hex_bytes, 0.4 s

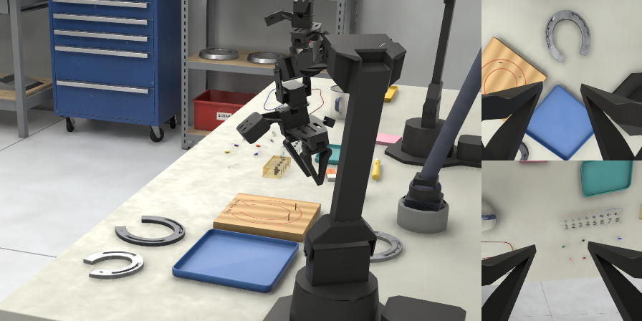R 181 431 2083, 2 100 4, -37 4 -93, 66. L 139 480 1360, 23 97 6, 30 -2 -95, 48. Camera 631, 1 32 95, 100 -2 0

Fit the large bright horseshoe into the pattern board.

800800800800800800000ABD713AE18978BD65045D
